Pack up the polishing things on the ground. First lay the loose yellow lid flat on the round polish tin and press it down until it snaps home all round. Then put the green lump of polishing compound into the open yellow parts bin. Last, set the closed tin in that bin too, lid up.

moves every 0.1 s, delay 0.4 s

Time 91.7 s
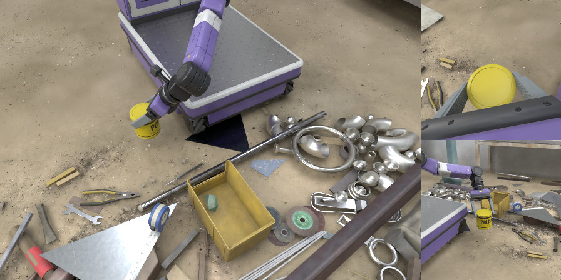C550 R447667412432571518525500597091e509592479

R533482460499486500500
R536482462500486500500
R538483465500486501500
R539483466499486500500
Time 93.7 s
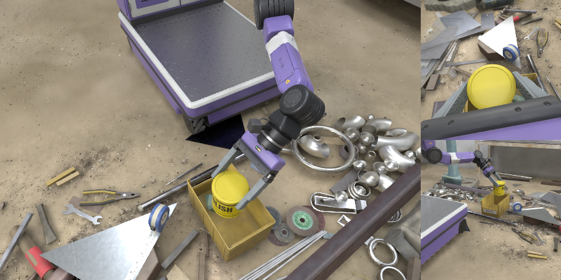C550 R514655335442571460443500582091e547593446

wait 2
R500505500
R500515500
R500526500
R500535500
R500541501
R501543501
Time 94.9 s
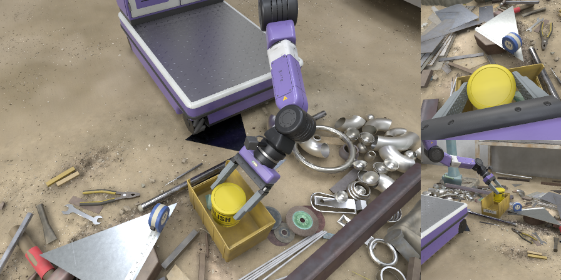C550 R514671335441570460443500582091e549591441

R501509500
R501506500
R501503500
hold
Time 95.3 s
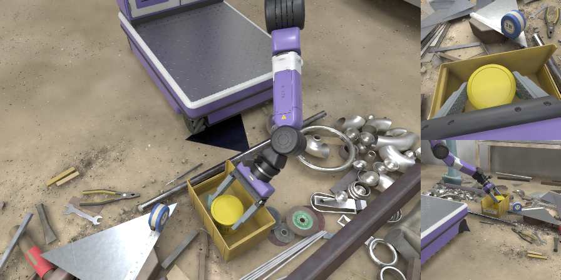C550 R514687335441570460443500582091e551587431

hold
R500500500500500499510
R500500500500500499509
hold
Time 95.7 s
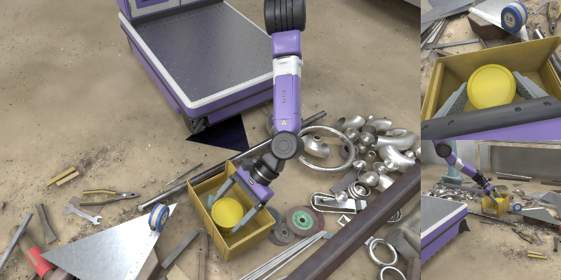C550 R514690335442571460443500582091e551586426

hold
R500498500
R500490501
R499480501
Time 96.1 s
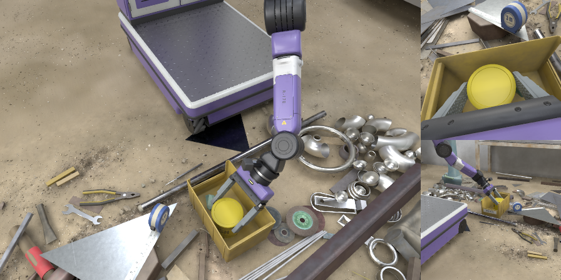C550 R514690335442571460443500582100e551585426

R499466501500500501500
R500455500500500501503
R504449502
R507448506500500500507
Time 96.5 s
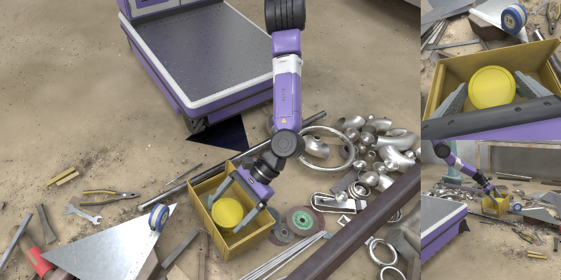C550 R514688335442571460443500582100e551586428

R511451508
R513456509
R511466508
R507477506
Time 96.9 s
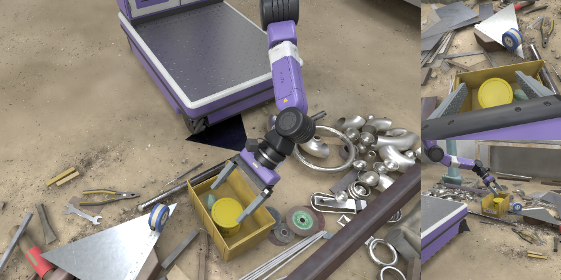C550 R515668336442571460443500582110e549591442

R503488503
hold
hold
hold
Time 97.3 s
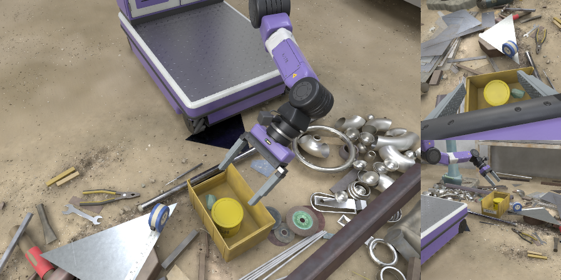C550 R520652339442571459443500582110e544594450

hold
hold
hold
hold
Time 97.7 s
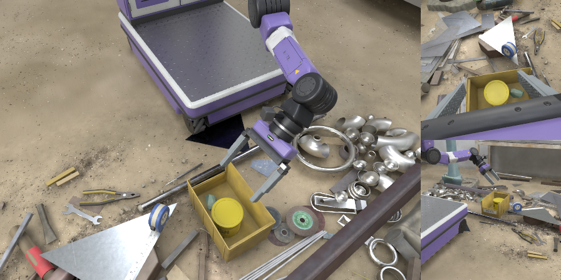C550 R521650340442571460443500582110e544594450

hold
hold
hold
hold
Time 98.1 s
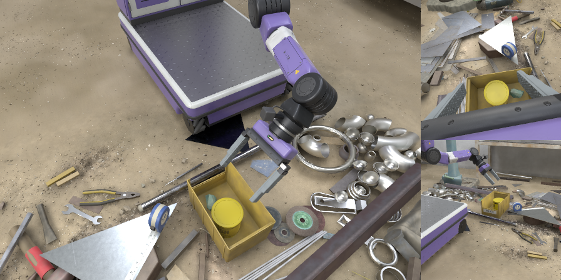C550 R521650340442571460443500582110e544594450

hold
hold
hold
hold
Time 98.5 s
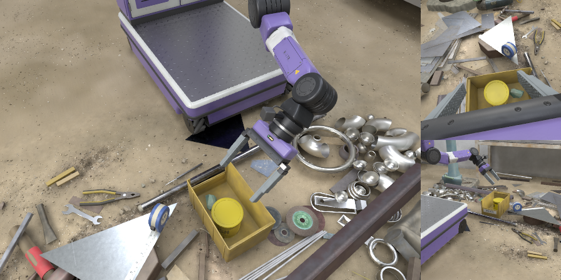C550 R521650340442571460443500582110e544594450

done
